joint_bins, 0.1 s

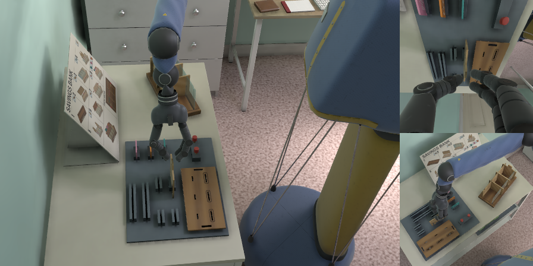R joints 86 5 -96 100 -64 1 -9, 584 299 964, -14 33 -93, -97 -24 6, 14, tips 0 -19 176, 15 17 178, -15 18 178. Torso joints 789. Camera 466 1281 2110, 3 -69 -73, -99 -10 6

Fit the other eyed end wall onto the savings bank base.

126 128 127 127 129 126 127 24 128 128 128 128 128 128 128 128 128 128
